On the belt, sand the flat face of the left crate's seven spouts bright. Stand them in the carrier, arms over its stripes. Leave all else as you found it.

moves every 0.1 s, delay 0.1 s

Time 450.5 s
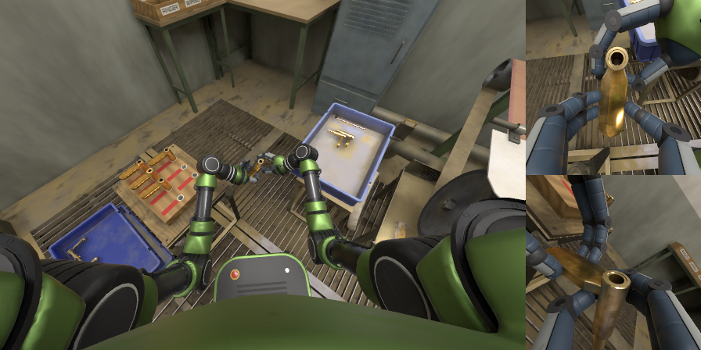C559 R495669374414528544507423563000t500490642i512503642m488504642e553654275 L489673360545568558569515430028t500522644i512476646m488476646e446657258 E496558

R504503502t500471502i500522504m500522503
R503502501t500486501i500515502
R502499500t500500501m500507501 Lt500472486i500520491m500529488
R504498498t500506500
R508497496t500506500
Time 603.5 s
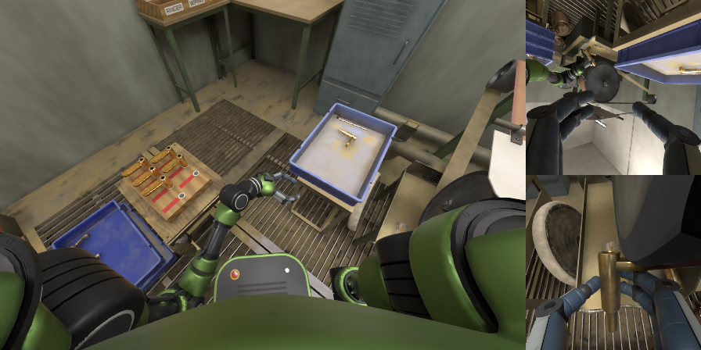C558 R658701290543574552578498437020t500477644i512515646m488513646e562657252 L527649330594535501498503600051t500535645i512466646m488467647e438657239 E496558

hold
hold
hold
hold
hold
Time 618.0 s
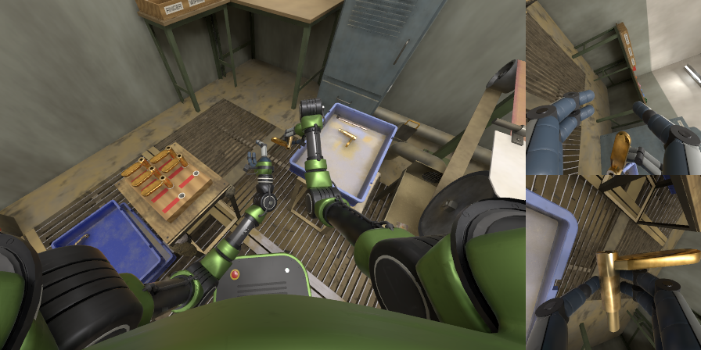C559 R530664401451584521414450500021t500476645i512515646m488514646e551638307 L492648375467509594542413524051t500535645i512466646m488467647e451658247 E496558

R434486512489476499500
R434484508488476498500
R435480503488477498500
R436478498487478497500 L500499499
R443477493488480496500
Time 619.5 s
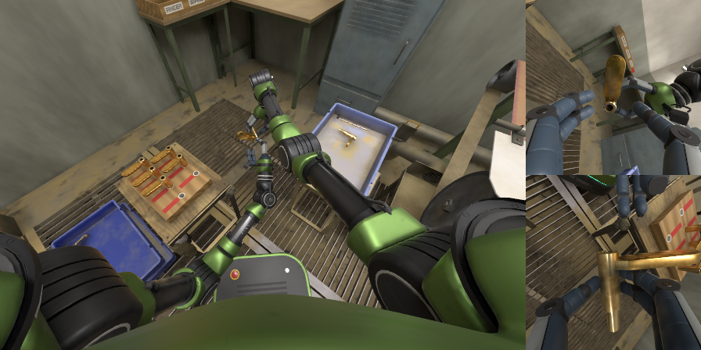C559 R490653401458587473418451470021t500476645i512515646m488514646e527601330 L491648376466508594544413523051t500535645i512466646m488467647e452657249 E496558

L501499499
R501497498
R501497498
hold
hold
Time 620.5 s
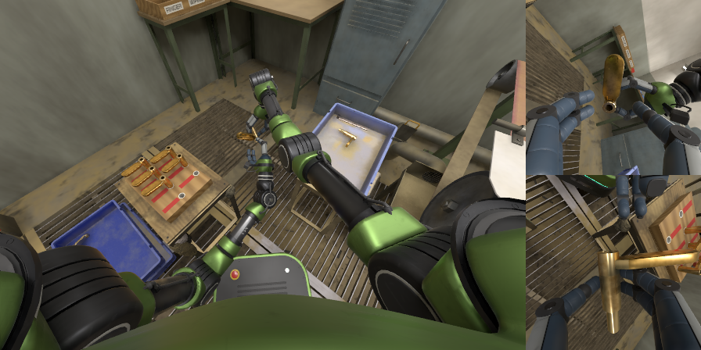C559 R490653401459586471418451470021t500476645i512515647m488514646e527601330 L492648376466508594544413523051t500535645i512466646m488467647e452657250 E496558

hold
hold
hold
hold
hold
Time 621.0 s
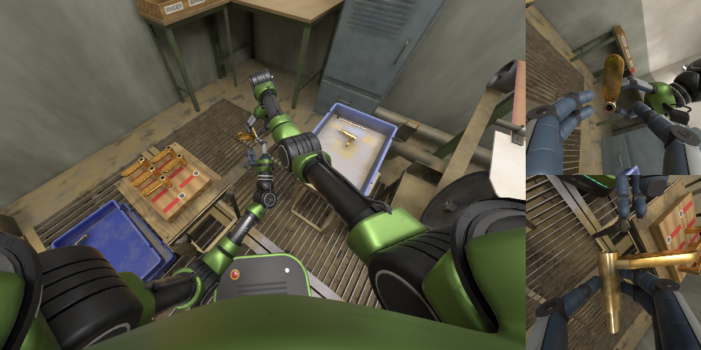C559 R490653401459586471418451470021t500476645i512515647m488514646e527601330 L492648376466508594544413523051t500535645i512466646m488467647e452657250 E496558

hold
hold
hold
hold
hold
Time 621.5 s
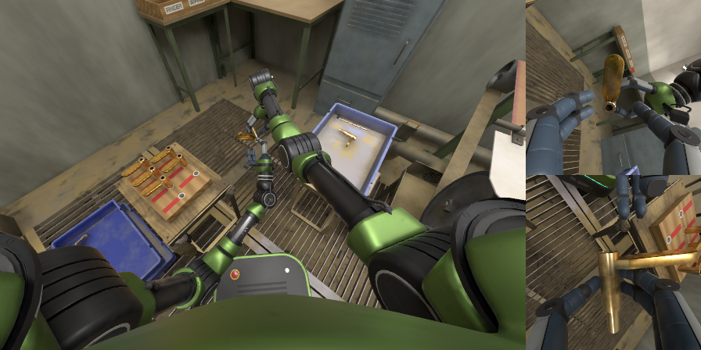C559 R490653401459586471418451470021t500476645i512515647m488514646e527601330 L492648376466508594544413523051t500535645i512466646m488467647e452657250 E496558

hold
hold
hold
hold
hold
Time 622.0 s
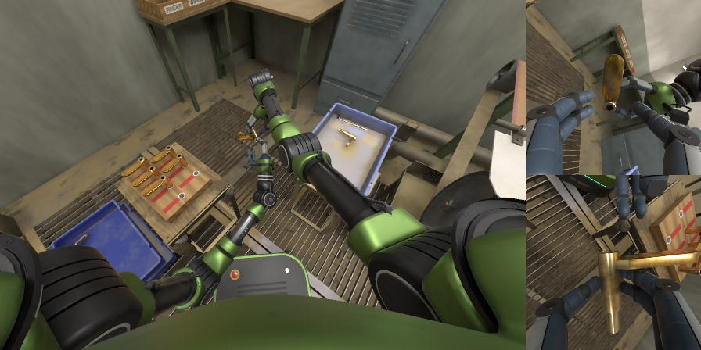C559 R490653401459586471418451470021t500476645i512515647m488514646e527601330 L492648376466508594544413523051t500535645i512466646m488467647e452657250 E496558

hold
hold
hold
hold
hold
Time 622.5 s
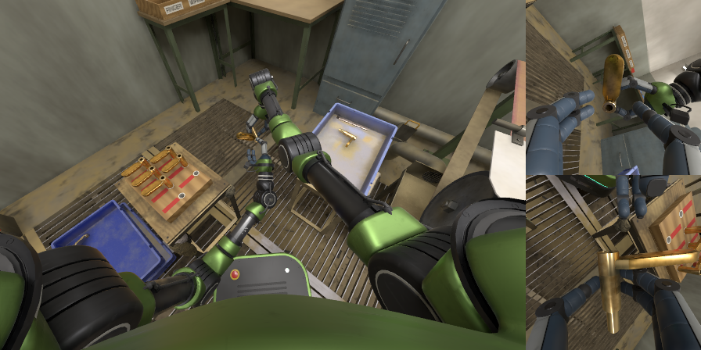C559 R490653401459586471418451470021t500476645i512515647m488514646e527601330 L492648376466508594544413523051t500535645i512466646m488467647e452657250 E496558

hold
hold
hold
hold
hold
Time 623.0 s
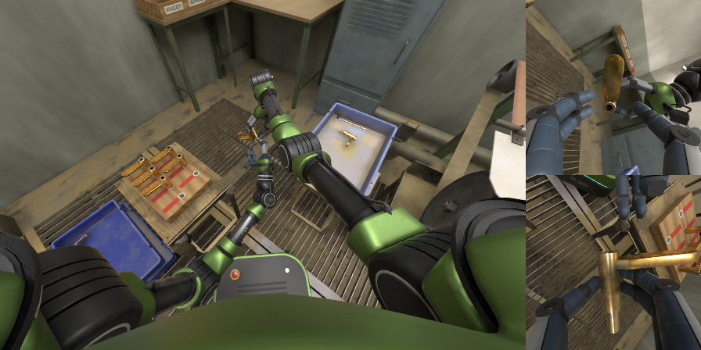C559 R490653401459586471418451470021t500476645i512515647m488514646e527601330 L492648376466508594544413523051t500535645i512466646m488467647e452657250 E496558

hold
hold
hold
hold
hold
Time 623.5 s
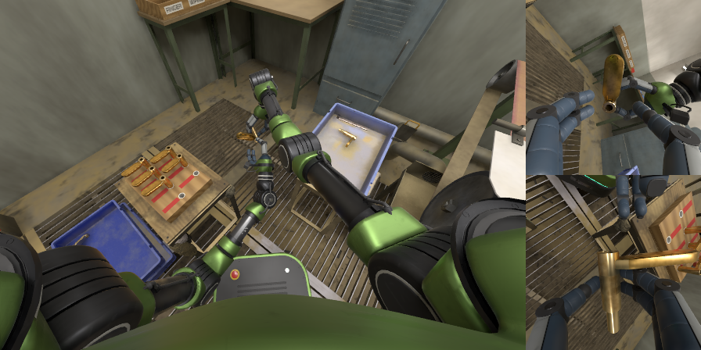C559 R490653401459586471418451470021t500476645i512515647m488514646e527601330 L492648376466508594544413523051t500535645i512466646m488467647e452657250 E496558

hold
hold
Rt500516494i500489496m500488496
hold
hold
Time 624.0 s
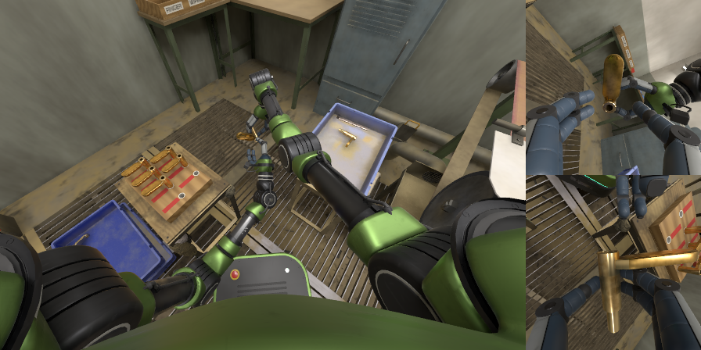C559 R490653401459586471418451470021t500477644i512516647m488515647e527601330 L492648376466508594544413523051t500535645i512466646m488467647e452657250 E496558

hold
hold
Ri500487495m500486494
hold
hold
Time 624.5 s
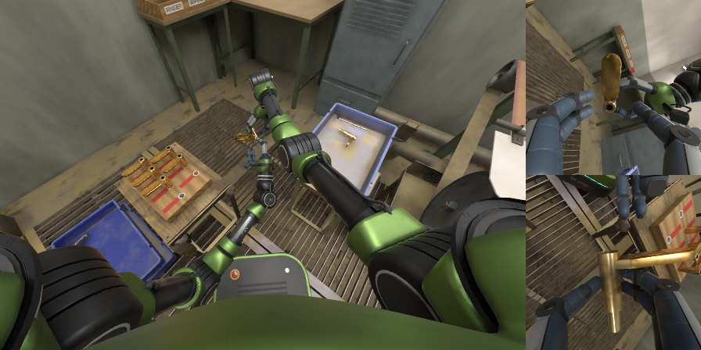C559 R490653401459586471418451470021t500477644i512516647m488515647e527601330 L492648376466508594544413523051t500535645i512466646m488467647e452657250 E496558

hold
hold
hold
hold
hold
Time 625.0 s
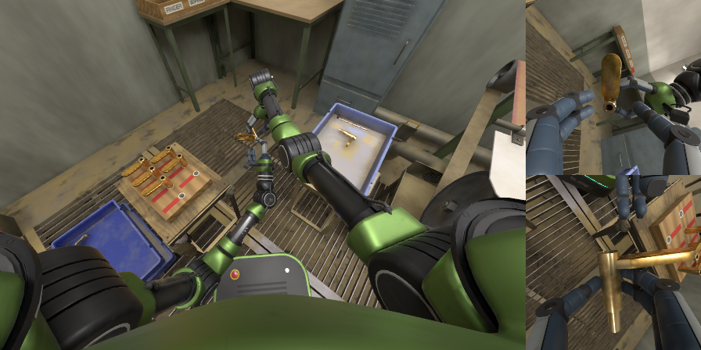C559 R490653401459586471418451470021t500477644i512516647m488515647e527601330 L492648376466508594544413523051t500535645i512466646m488467647e452657250 E496558

hold
L497502506503500499500
L493506514505500499500
L490508522506500498500
L489508527505500499500
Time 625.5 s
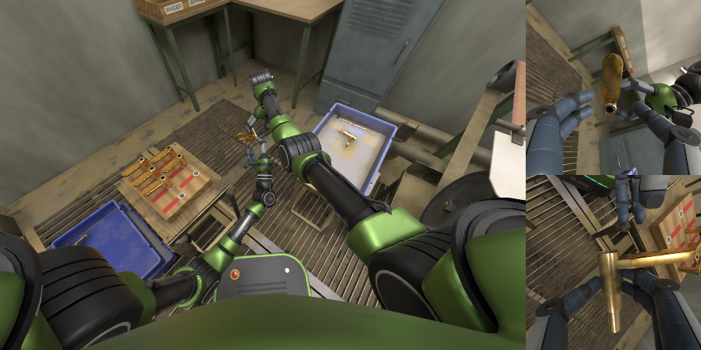C559 R490653401459586472418451470021t500477644i512516647m488515647e527601330 L490649379466505594544412521051t500535645i512466646m488467647e453657251 E496558

L489504528
L490502526
L492500520501500500500
L495500513
L497499507
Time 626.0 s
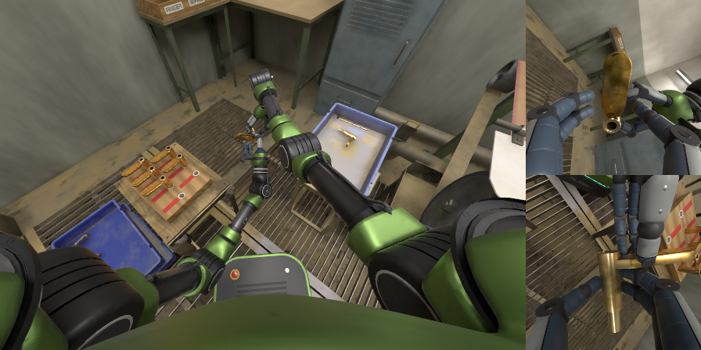C559 R490653401459586472418451470021t500477644i512516647m488515647e527601330 L487650389466502594543411517051t500535645i512466646m488467647e456656258 E496558

hold
hold
hold
Lt500497500i500503500m500503500
Lt500495500i500504500m500505500
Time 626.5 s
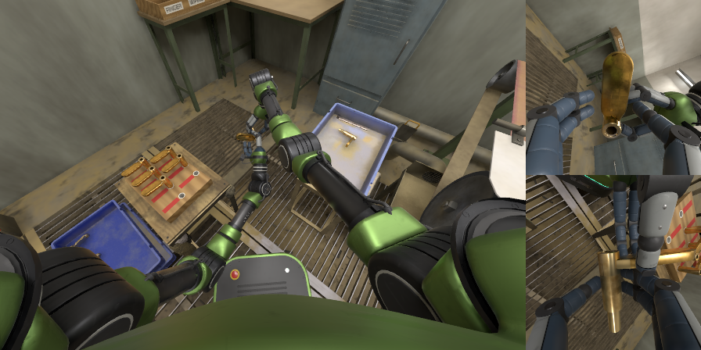C559 R490653401459586472418451470021t500477644i512516647m488515647e527601330 L486650390466502594543411517051t500535645i512466646m488467647e456656259 E496558

Li500504500m500505500
Lt500495500i500504500m500505500
Lt500495500i500504500m500505500
Rt500514495i500487494m500485494 Lt500495500i500504500m500505500
Lt500495500i500504500m500505500
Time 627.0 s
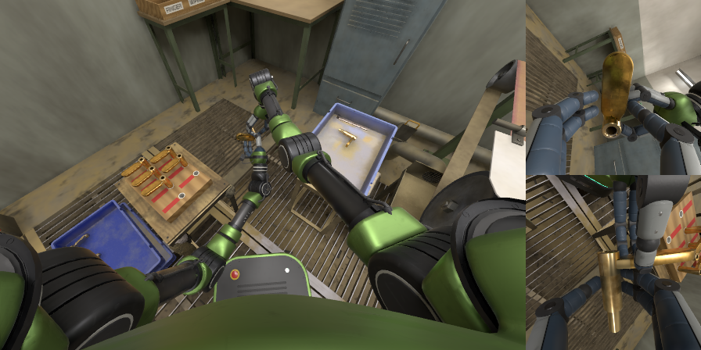C559 R490653401459586471418451470021t500477644i512516647m488515647e527601330 L486650390466502594543411517037t500527645i512472646m488474647e456656259 E496558

Lt500495500i500504500m500505500
Lt500501500i500504501m500501500
Lt500496499i500502500m500504499
Lt500482494i500511497m500514496
Lt500470486i500520492m500522491
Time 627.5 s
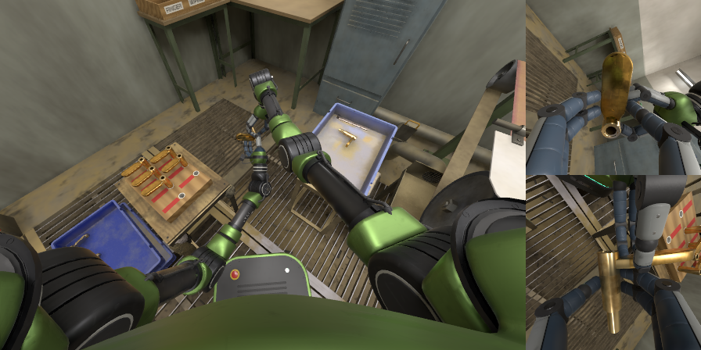C559 R490653401459586472418451470021t500477644i512515646m488514647e527601330 L486650390466502594543411517031t500525645i512476647m488477647e456656259 E496558

Lt500467483i500525490m500527489
Lt500469485
Li500526489m500528488
hold
hold
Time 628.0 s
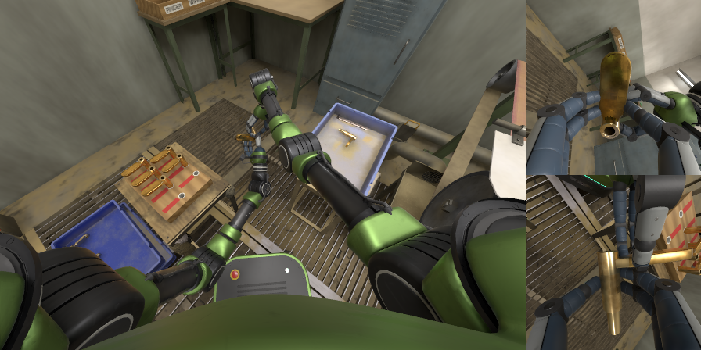C559 R490653401459586472418451470021t500477644i512515646m488514647e527601330 L486650390466502594543411517028t500521644i512476646m488477647e456656259 E496558

hold
hold
hold
B501499501
B505493505
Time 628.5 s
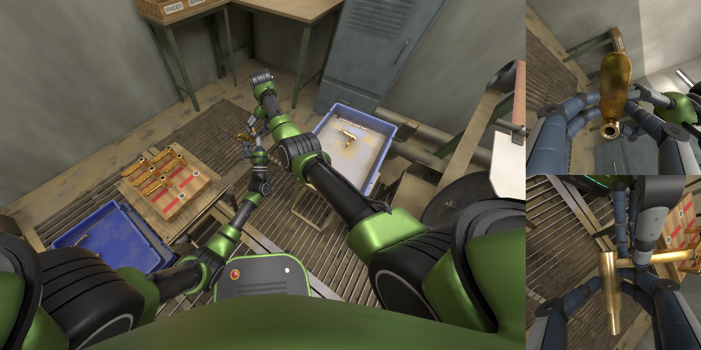C559 R490653401459586472418451470021t500477644i512515646m488514647e527601330 L486650390466502594543411517028t500521644i512476646m488477647e456656259 E496558

B514482513
B525470523
B533461530
L502501501 B536456533
B535457532
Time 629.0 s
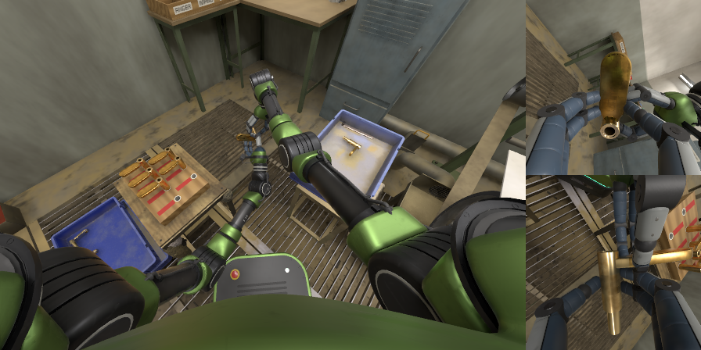C558 R491649403459586471418451469021t500477644i512515646m488514647e527597330 L487647392465502594543411518028t500521644i512476646m488477647e456652260 E496558

B530463528
B522474521
B512486511
hold
hold
